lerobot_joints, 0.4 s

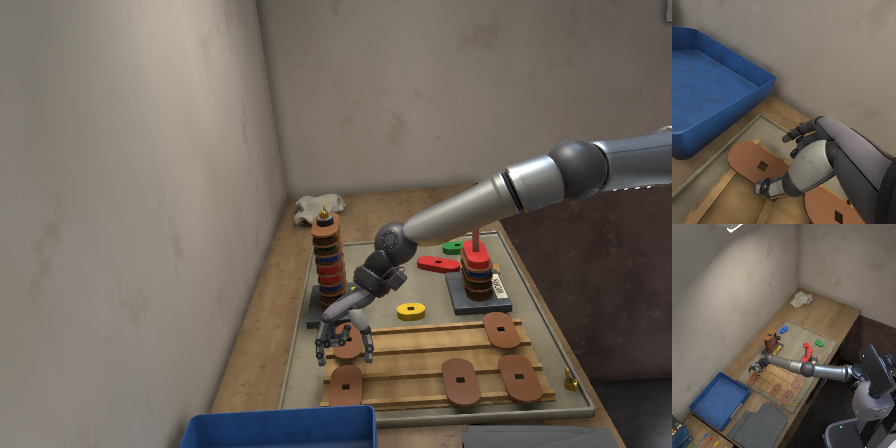R joints 103 12 -48 50 87 -35 -21, 666 -441 76, 29 29 -91, 71 -71 0, 42, tips 12 2 104, 12 76 105, 5 37 62, -8 34 55. Torso joints 735. Base. Camera 1143 164 622, -59 -72 -38, -74 66 -11
{"j1.pos": 102.9, "j2.pos": 11.8, "j3.pos": -48.0, "j4.pos": 50.1, "j5.pos": 87.5, "j6.pos": -35.0, "j7.pos": -21.2, "grip.pos": 52, "thumb_x.pos": 12.3, "thumb_y.pos": 2.3, "thumb_z.pos": 104.4, "index_x.pos": 12.3, "index_y.pos": 76.2, "index_z.pos": 105.3, "middle_x.pos": 5.3, "middle_y.pos": 36.8, "middle_z.pos": 62.3, "ring_x.pos": -8.2, "ring_y.pos": 33.7, "ring_z.pos": 55.5, "t1.pos": 734.5, "forward.pos": 0.0, "left.pos": 0.0, "turn_left.pos": 0.0}

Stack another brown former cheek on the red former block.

{"j1.pos": 100.6, "j2.pos": 12.4, "j3.pos": -47.9, "j4.pos": 46.6, "j5.pos": 86.9, "j6.pos": -34.3, "j7.pos": -18.8, "grip.pos": 51, "thumb_x.pos": 12.2, "thumb_y.pos": 1.7, "thumb_z.pos": 104.4, "index_x.pos": 12.3, "index_y.pos": 76.4, "index_z.pos": 105.3, "middle_x.pos": 5.3, "middle_y.pos": 36.6, "middle_z.pos": 61.8, "ring_x.pos": -8.2, "ring_y.pos": 33.8, "ring_z.pos": 54.9, "t1.pos": 734.5, "forward.pos": 0.0, "left.pos": 0.0, "turn_left.pos": 0.0}
